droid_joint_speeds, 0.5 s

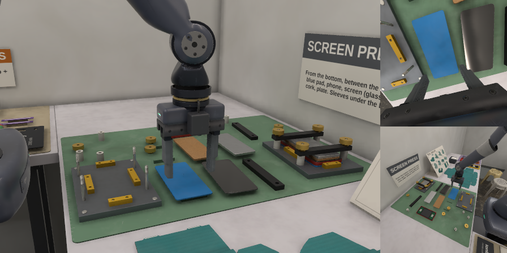R joints 16 40 99 0 41 -105, 455 -113 57, 0 0 -100, 100 -2 0, 72. Torso joints 523. Base. Camera 236 -635 320, 37 88 -31, 92 -38 1

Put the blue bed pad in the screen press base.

[0.00, 0.05, -0.01, 0.00, -0.04, 0.00, 0.25, 0.000, 0.000, 0.000, 0.000]
